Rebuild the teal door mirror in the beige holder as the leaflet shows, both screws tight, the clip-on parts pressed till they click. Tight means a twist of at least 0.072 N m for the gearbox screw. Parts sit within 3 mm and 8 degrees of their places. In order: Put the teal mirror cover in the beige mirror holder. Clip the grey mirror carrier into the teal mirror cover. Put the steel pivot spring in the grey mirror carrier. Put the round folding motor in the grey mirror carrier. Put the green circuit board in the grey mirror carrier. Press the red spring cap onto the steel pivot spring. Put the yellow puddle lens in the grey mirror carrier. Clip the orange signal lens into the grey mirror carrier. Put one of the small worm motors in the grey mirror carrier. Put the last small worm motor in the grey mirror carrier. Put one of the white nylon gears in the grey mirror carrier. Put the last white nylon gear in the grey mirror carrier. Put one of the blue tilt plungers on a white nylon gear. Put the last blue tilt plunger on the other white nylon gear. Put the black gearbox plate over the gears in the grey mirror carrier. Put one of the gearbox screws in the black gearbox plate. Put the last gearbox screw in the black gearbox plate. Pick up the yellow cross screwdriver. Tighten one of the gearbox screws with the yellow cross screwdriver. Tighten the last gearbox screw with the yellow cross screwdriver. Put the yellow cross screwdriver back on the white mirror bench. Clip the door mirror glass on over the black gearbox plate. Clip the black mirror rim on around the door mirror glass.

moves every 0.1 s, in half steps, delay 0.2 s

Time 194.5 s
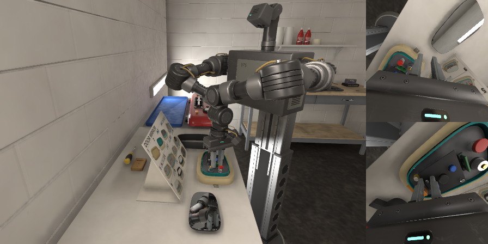C520 R543637503500600500458500409017e490537507 L531618441500600500410500455023e563524396

R471374505500508500500
R451376509500514500500e468362573
R426388515500520500500
R407400517500526500527
R390416520500530498500
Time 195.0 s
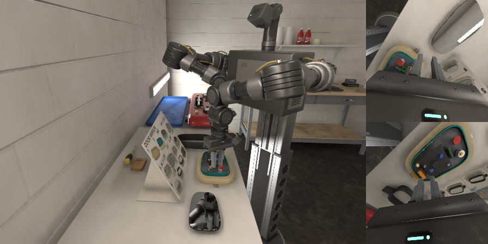C520 R538612504500600500455500411017e487511513 L531618441500600500411500455023e563524396

R380432522500534498500
R374446523502536500500
R370454523502536500500e474476627
R370460523502536500500e483482613
R366462522500536500500
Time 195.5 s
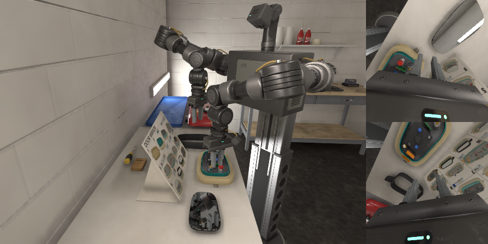C520 R512592508500600500434500425044e474494548 L531618441500600500410500455023e563524396

R367466524500536502500
R365468526500538502500
R365476524500538502500
R365484524500538502500
R365500524502536502500e496512511
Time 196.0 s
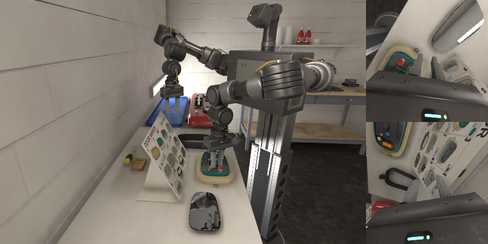C520 R480583514501600500414501448044e471492571 L531618441500600500411500455023e563524396

R363516523502538502500e493518497
R368538520502536502500
R378558520502534502500
R391584518502528502500
R404602515500526502500
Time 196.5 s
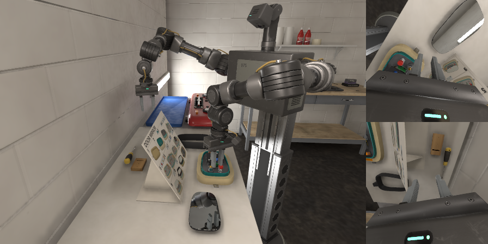C520 R448584520501600500403501477044e470496574 L531618441500600500410500455023e563524396

R424616512500520502500e477594469
R439626509500516502500e481600470
R456636506502512502500e486606465
R469638502501508504500e492612468
R484638499500506502500
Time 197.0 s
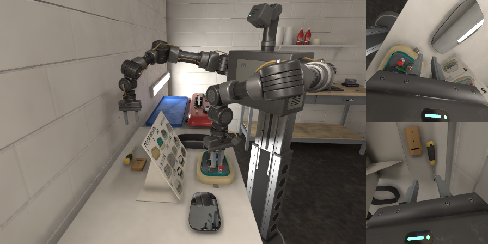C520 R427608524501600500400501497044e465515567 L531618441500600500410500455023e563524396

R492630499500502502500
R498606498
R503578496
R503540494
R503518496
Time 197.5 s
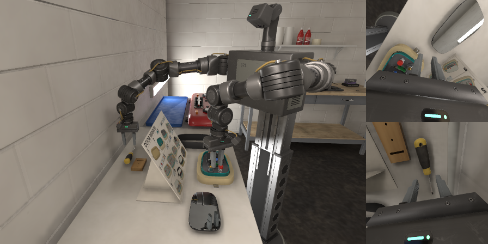C520 R422638525501600500400501501044e465539558 L531618441500600500410500455023e563524396

hold
hold
hold
R500510498
R500520498
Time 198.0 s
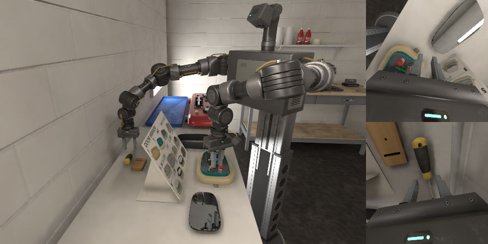C520 R422643524500600500400500501044e465543557 L531618441500600500410500455023e563524396

R500526498
R500526500
R498526500
R500528500
R500526500
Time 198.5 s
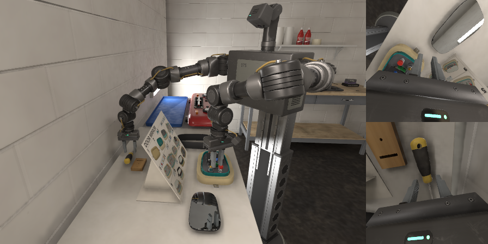C520 R422648524500600500400500501044e466546555 L531618441500600500410500455023e563524396

R502524500
R500518500
hold
R500502500
hold
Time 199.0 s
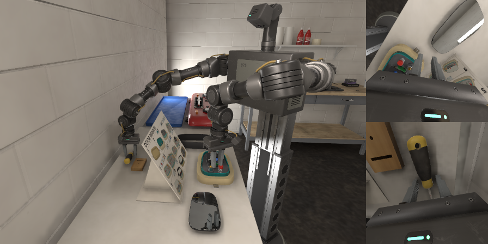C520 R422654524500600500400500501044e468551552 L531618441500600500410500455023e563524396

R502500500500502500460
R500500500500502500460
R500500500500500500460
R500500500500500500463
hold
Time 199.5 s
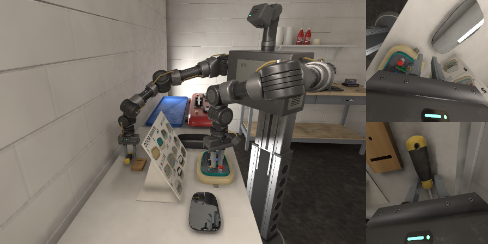C520 R422654524500600500400500502030e468552552 L531618441500600500410500455023e563524396

R500500500500500500500
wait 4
R502476498 L484482507508490501532
R505448497498498500500 L466460516516476503500
R512408490494498499500 L442430528526460505500
R523384484493496497500 L426410537535448507500
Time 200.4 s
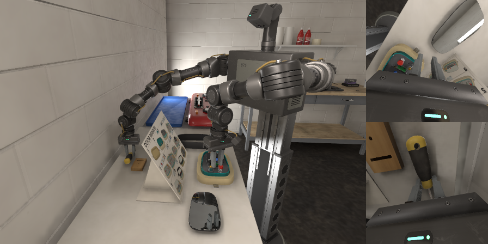C520 R422653524500600500400500501026e467551552 L530617441500600501411500454023e563523396

R535370474489492496500 L415398543542442504500
R545366464485490495500 L412392545545440498500
R553370457481488494500 L410390544546440494500
R557374454479488492500 L408390544549440491500e495488507
R562378452479486492500 L408390544549442487500
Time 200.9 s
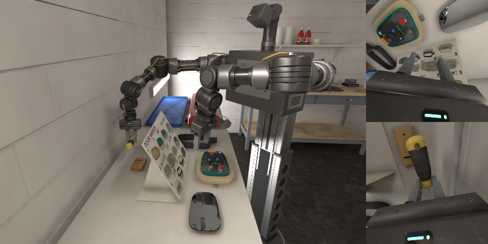C520 R428627519501600493400501497026e463531566 L512596450491596528437516424055e566519394

R565378447477486494500 L408388544550446485500
R567378445475486493500 L410388544552448481500
R569378444475486493500 L411388542553450477500
R572380442474484495500e511454528 L411390542554454473500
R572384440472484497500e512456525 L417396540550460473500
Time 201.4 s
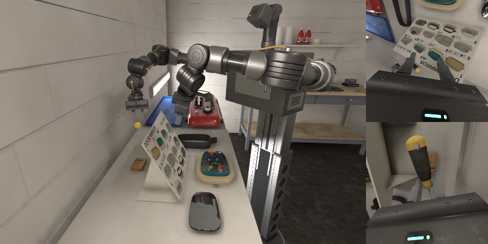C520 R442598508507597475401504486026e465516578 L491569460482580557480554418055e562517398

R576390441470484496500 L433418532541468477500
R574398443472486497500 L453442522529478485500
R564418451476488496500 L475470512516488491500
R546442462482492497500
R524470478490494498500
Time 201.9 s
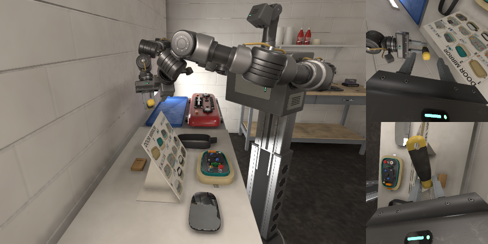C520 R459571494514589456404501473026e467507584 L473547468475559577516581443055e553516409

L500500498
hold
hold
hold
hold
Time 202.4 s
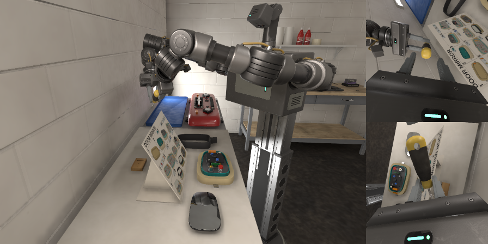C520 R465563489517585450405500468026e467506585 L472546468475557578518582446055e553515410

hold
hold
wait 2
L497508514
L493518529
L488530544
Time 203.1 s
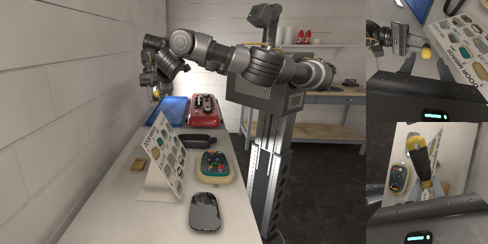C520 R465564489517585450405500469026e467506585 L472546469475558578518582445055e553515410

L483534550500500502500
L482536554
L485534550
L488532543
L492524533
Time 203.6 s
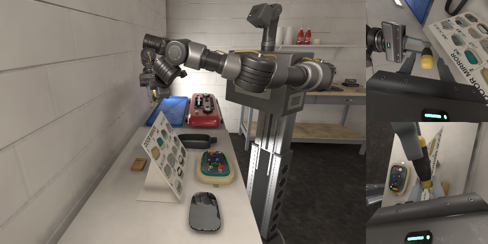C520 R465564489517585450405500469026e467506585 L468553479475558578518582445055e549521414

L494516519
L496506509
hold
hold
hold
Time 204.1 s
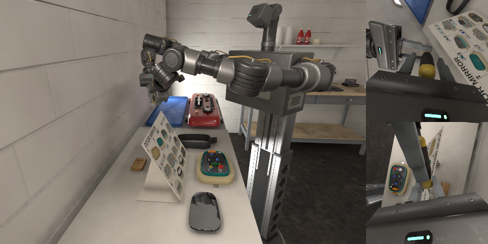C520 R465564489517585450405500468026e467506585 L466558485474557578518582445055e546524418

L502498498500500500460
L502500500500500500460
L500500500500500500460
L500500500
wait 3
L502500500500500500460
L502500500500500500465
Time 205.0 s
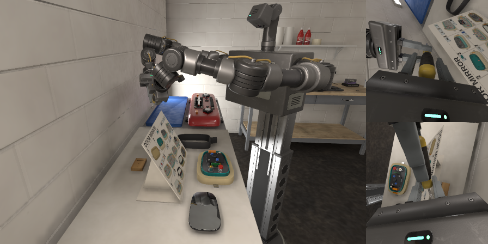C520 R465564489517585450405500468026e467506585 L466558485474558578518582445042e546524418

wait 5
R502498500500500500520
hold
hold
R500500500 L500498500
hold
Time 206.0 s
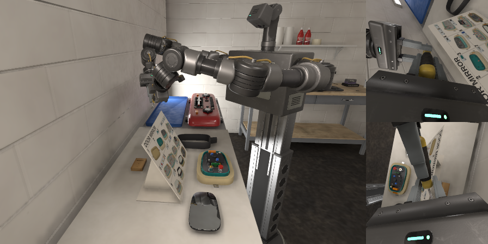C520 R465563489517585450405500468036e467506585 L467558485474558578518582445029e546525418

hold
R499490506
R497472516
R493452527
R489438537
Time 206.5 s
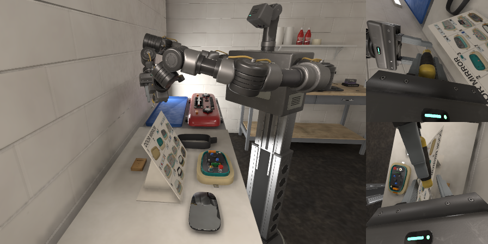C520 R465562490517585450405500468046e468506585 L466558485475558578518582445029e546524418

R489436539
R489442535
R494462523 L514500503495502503500
R496480509 L535500507487508506500e515486476
L568504515472516511500
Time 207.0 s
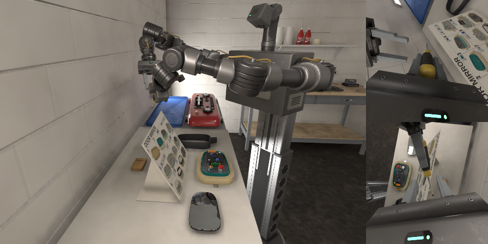C520 R462549498517585450405500469046e470500591 L467558485474558578518582445029e546524418

L602512523456526516500
L624526531448534517500
L634540533444540516500
L634550533445542512500
L633554531445544510500e493452527
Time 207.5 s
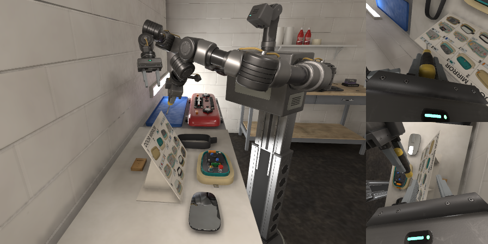C520 R462548498517585450405500468046e471499592 L487561490479576561497562422029e550519412

L629556530448546507500e490432545
L629560528449546503500e484426564
L629564528451546499500e480426586
L625570527454546496500e473444601
L613580525459544492500e465476610
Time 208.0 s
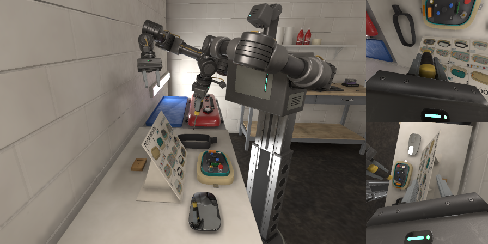C520 R462548498517585450405500468046e471499592 L518575498489595529462523410029e549506420

L598590522465536491500e460512606
L572590515475528493500e463536589
L543574508485516495500e474536562
L520548504493508497500e484530532
L508522501e492516509
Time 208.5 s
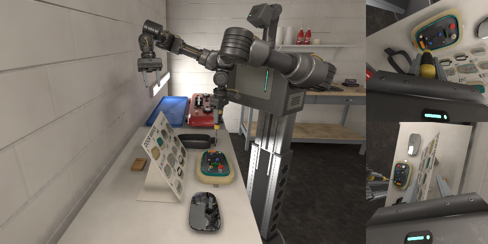C520 R462548499517585450405500468046e471499592 L541595503499600502437501422029e541502444

Le498506502
L500500500
hold
hold
hold
hold
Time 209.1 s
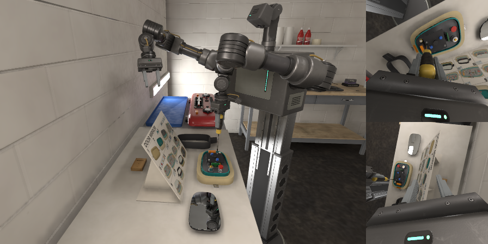C520 R462548498517585450405500468046e471499592 L543599503500600500435500424029e539506448

L500498500
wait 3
L500506500
L502512500
L502514500
L502512500
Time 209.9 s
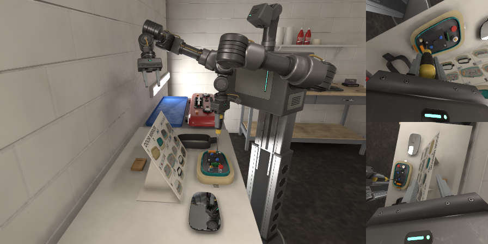C520 R462548498517585450405500468046e471499592 L542600503500600500435500424029e539506448

L500510498
L500510498
L500506500
hold
hold
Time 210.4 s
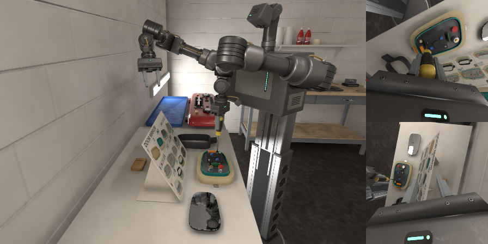C520 R462547498517585450405500468046e471498592 L543602503500600500435500424029e538509448

hold
L500506500500546500500
L498506500500594500500
L498506500500624500500e502490502
L498506500500628500500
L500504500500628500500
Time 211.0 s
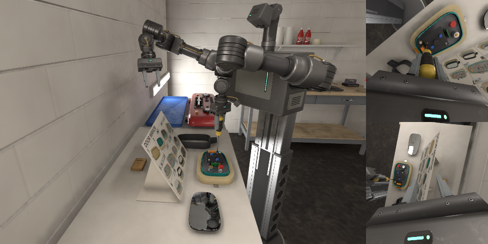C520 R462548498517585450405500468046e471499592 L543602503500600499418500443029e538508449

L500504500500628500500
L500504500500628500500e503488505
L500504500500628500500
L500504500500630500500
L502504502500630500500
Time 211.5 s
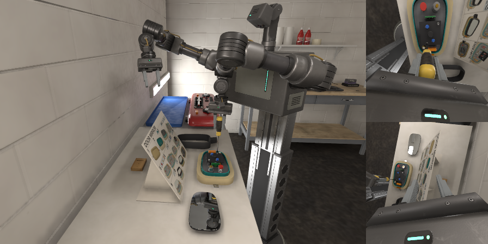C520 R462548498517585450405500468046e471499592 L542602503500600499410500543029e539505450

L500506500500630498500e503488507
L502506500500628498500
L502506500500628498500
L502506500500628500500
L502506500500630498500
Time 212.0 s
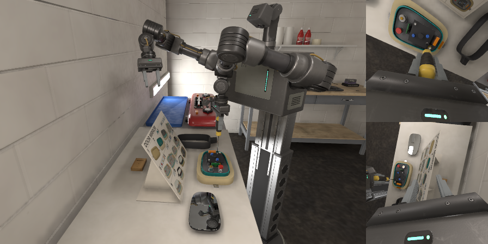C520 R462548498517585450405500468046e471498592 L542602503500600500494500600029e540502451

L502506500500630498500e503488505
L502506500498628498500
L502506500498628500500
L502506498498628500500
L502506498500630498500
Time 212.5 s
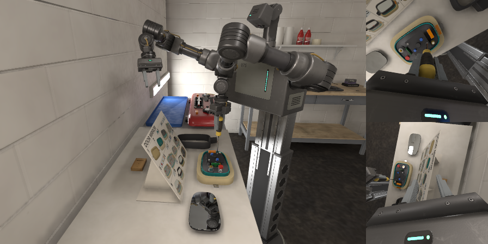C520 R462548498517585450405500468046e471499592 L542602504500600500584500555029e541498453

L500506498500630498500e503490507
L500506498498628498500
R500500500 L500506498498628500500
L500506498498620500500
L500506498498580500500
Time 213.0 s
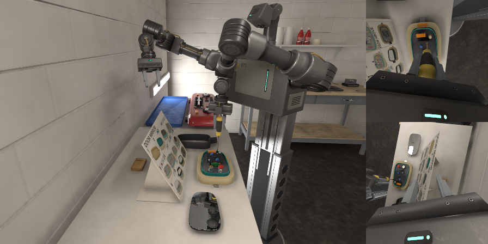C520 R462548498517585450405500468046e471498592 L543602504500600500589500454029e542495454

L500506498500536500500
L500506498500510500500
hold
hold
L500496500
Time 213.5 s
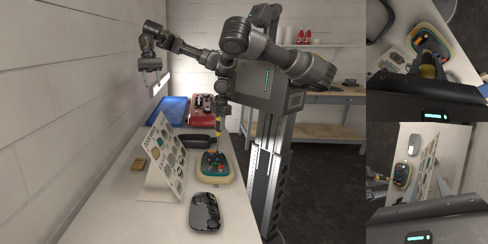C520 R462547499517585450405500468046e471498592 L543602504500600500550500413029e542494455

L498490502500492500500
L498488502500452500500
L500492500500408500500e501500496
L502498500500378500500e499506496
L500500500502372500500
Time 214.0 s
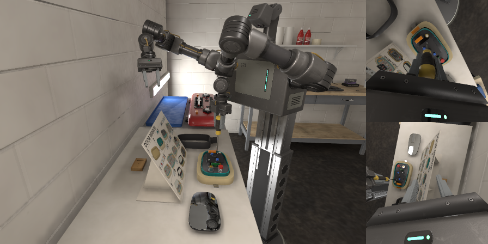C520 R462548498517585450405500468046e471498592 L542601504500600500565500424029e542494455

L500500500502370500500
L498498500500372500500
L500500500500370500500e496510497
L500500500500370502500
L500500500500370502500
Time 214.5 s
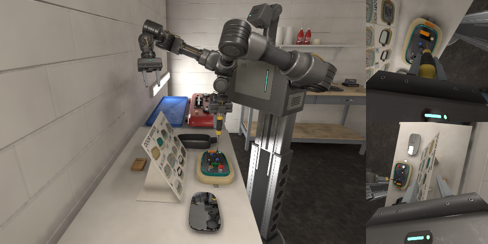C520 R462547498517585450405500468046e471499592 L542601504500600500598499519029e542497453

L500498498500370500500
L500500498502372500500
L501500496502370500500e497510493
L500500498500370500500
L502500498500372500500
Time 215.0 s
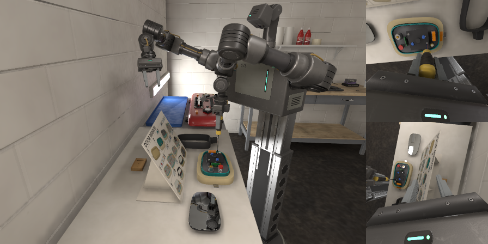C520 R462548498517585450405500468046e471499592 L542601504500600500530500595029e541500451

L502500500500370500500
L502498500500370500500
L500500500500370500500e497510493
L502500500500370500500
L502500500500370502500
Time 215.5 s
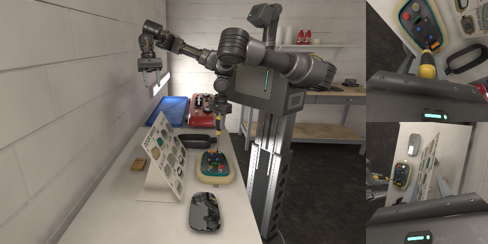C520 R462548499517585450405500468046e471498592 L542601503500600500431500572029e540503449

L502498500500372502500
L502500500502372500500e499508496
L502502500502378500500
L502508500502416500500
L502516500500464500500
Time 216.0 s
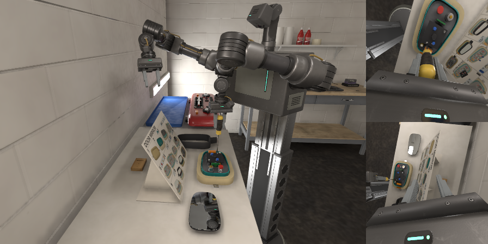C520 R462547499517585450405500468046e471499592 L543601503500600500403500474029e539506449

hold
hold
L500506500
hold
hold
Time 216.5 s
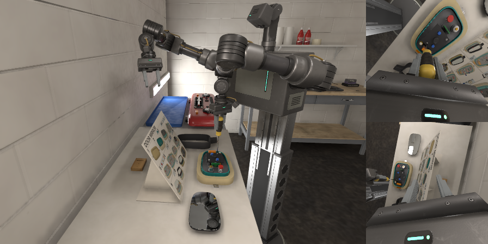C520 R462547498517585450405500468046e471499592 L543602503500600499413499450029e539507449

L498506498502548500500
L498506498500596500500
L498506500500626500500
L498506500500630500500e503490507
L498506500500630500500
L498506500500632500500
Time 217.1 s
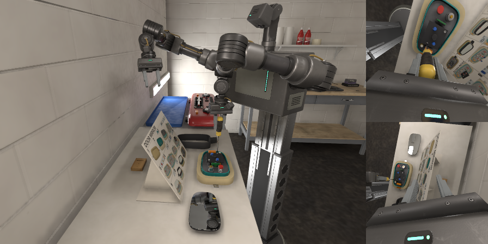C520 R462548498517585450405500468046e471499592 L543602503500600500400500497029e539507449

L498506502500634500500
L498506502500634500500e502488509
L500506500500632500500
L500506500500632500500
L500506502500632500500
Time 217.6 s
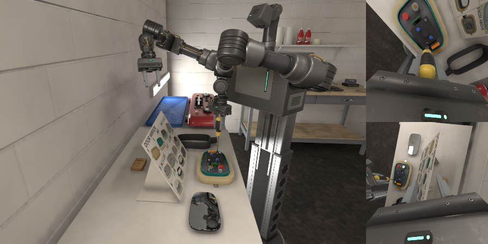C520 R462548498517585450405500468046e471499592 L542602503501600500449500586029e540503450

L500506502500632500500e502488511
L500506500500632500500
L502508500502632500500
L502508500500632500500
L500508500500632500500e502488509
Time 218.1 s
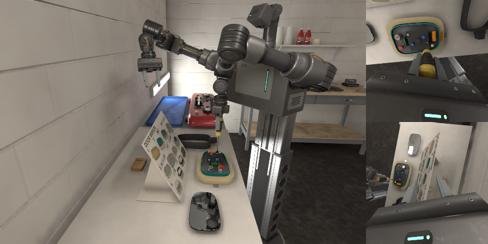C520 R462547498517585450405500468046e471499592 L542602504500600500551500586029e540500452

L500508500500632500500
L500508500500634500500
L502508500500632500500
L500508500500632500500
L500508500500632500500e504488511
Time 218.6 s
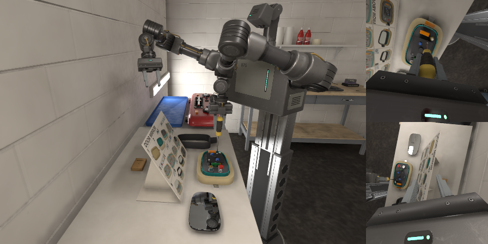C520 R462547498517585450405500468046e471499592 L542602504500600500600500497029e541497454

L500506498500624500500
L500498500500584500500
L500490500500532500500
L500488500500462500500
L500492500502410500500
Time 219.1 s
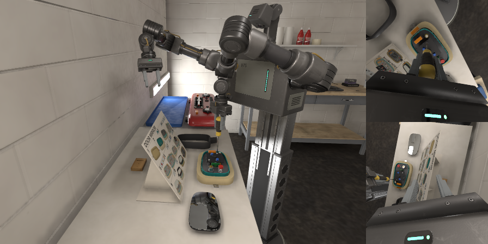C520 R462548498517585450405500468046e471499592 L543602504500600500553500416029e543494456

L502498500502378500500
L500500500500372500500e495510495
L500500500500372500500
L498500500500372500500
L500500500502372502500
